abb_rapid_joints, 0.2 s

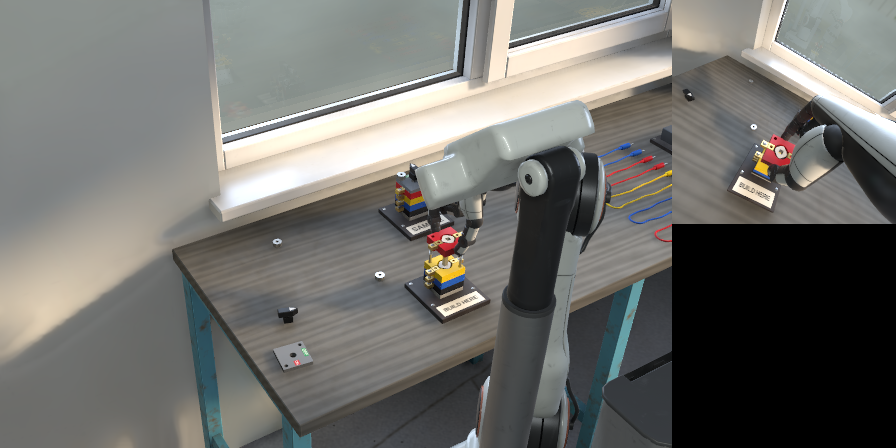R joints 41 2 116 30 56 -82, 520 -212 141, 1 18 -98, 100 3 1, 34, tips 22 27 177, 21 101 178, 9 64 89, -15 61 80, -31 60 72. Torso joints 348. Base. Camera -514 642 1128, 70 -41 -59, -50 -86 0
MoveAbsJ [41.1,1.9,116.1,30.4,55.6,-81.5], vmax, fine, tool0;
g_MoveTo 33.7;
Set_thumb [21.5,27.2,176.6];
Set_index [21.4,100.8,177.8];
Set_middle [9.4,63.6,89.1];
Set_ring [-14.5,61.0,79.7];
Set_little [-31.2,59.6,72.2];
Set_torso [348.1];
Set_base [0.0,0.0,0.0];

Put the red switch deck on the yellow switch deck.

MoveAbsJ [41.3,2.4,116.5,31.6,55.4,-83.2], vmax, fine, tool0;
g_MoveTo 18.8;
Set_thumb [22.3,42.6,173.6];
Set_index [23.1,86.2,174.9];
Set_middle [9.4,63.8,89.8];
Set_ring [-14.8,61.5,79.4];
Set_little [-30.3,59.0,72.6];
Set_base [0.0,0.1,0.0];
